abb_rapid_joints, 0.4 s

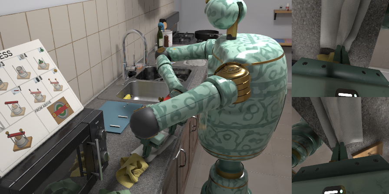R joints 87 14 -122 127 85 -94 83, 278 -72 25, 19 -9 -98, 90 -38 21, 2. L joints 83 39 -113 124 74 -79 7, 362 134 27, 22 -8 -97, -91 36 -23, 2. Torso joints 429. Base. Camera 128 1126 726, 20 -90 -39, -98 -21 -4
T_ROB_R: MoveAbsJ [87.1,14.2,-121.6,127.3,84.7,-94.1,83.1], vmax, fine, tool0;
T_ROB_R: g_MoveTo 2.4;
T_ROB_L: MoveAbsJ [82.6,39.5,-113.1,124.1,73.7,-78.8,6.5], vmax, fine, tool0;
T_ROB_L: g_MoveTo 2.4;
Set_torso [429.3];
Set_base [0.0,0.0,0.0];

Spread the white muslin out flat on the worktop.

T_ROB_R: MoveAbsJ [86.4,13.9,-121.8,126.9,84.0,-93.9,83.2], vmax, fine, tool0;
T_ROB_R: g_MoveTo 5.5;
T_ROB_L: MoveAbsJ [81.9,39.5,-113.3,123.9,72.8,-78.6,6.6], vmax, fine, tool0;
T_ROB_L: g_MoveTo 5.7;
Set_base [0.0,-0.1,0.0];
